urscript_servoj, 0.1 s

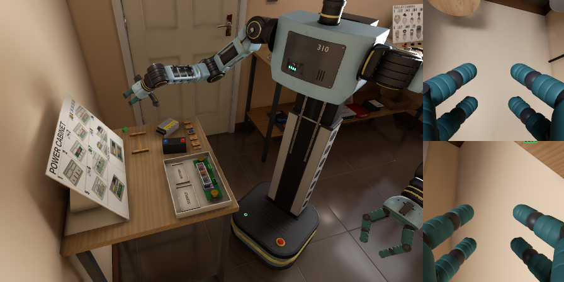R joints 13 41 -1 97 -6 -97 -17, 474 -569 163, 15 -73 -67, 98 20 0, 35, tips 19 -26 131, 19 26 131, -19 25 131, -19 -26 131. L joints 102 117 -128 127 57 -22 -75, 422 411 152, 76 -13 -64, 17 99 0, 30, tips 19 23 131, 19 -23 131, -19 -24 131, -19 23 131. Torso joints 768. Base. Camera 935 346 733, -56 -53 -64, -70 71 2
servoj([0.2252, 0.7143, -0.0119, 1.6844, -0.1033, -1.6894, -0.3014]) # right
rq_move(175) # right
set_thumb([0.019, -0.026, 0.131]) # right
set_index([0.019, 0.026, 0.131]) # right
set_middle([-0.019, 0.025, 0.131]) # right
set_ring([-0.019, -0.026, 0.131]) # right
servoj([1.7774, 2.0387, -2.2341, 2.2197, 0.9863, -0.3915, -1.3177]) # left
rq_move(186) # left
set_thumb([0.019, 0.023, 0.131]) # left
set_index([0.019, -0.023, 0.131]) # left
set_middle([-0.019, -0.024, 0.131]) # left
set_ring([-0.019, 0.023, 0.131]) # left
set_torso([0.768])
set_base([0.000, 0.000, 0.0000])

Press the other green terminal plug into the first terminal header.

servoj([0.3638, 0.6618, -0.1031, 1.4065, -0.1486, -1.5202, -0.2765]) # right
set_middle([-0.019, 0.024, 0.131]) # right
servoj([1.7777, 2.0363, -2.2342, 2.2181, 0.9879, -0.3918, -1.3174]) # left
set_base([0.000, 0.000, 0.0001])
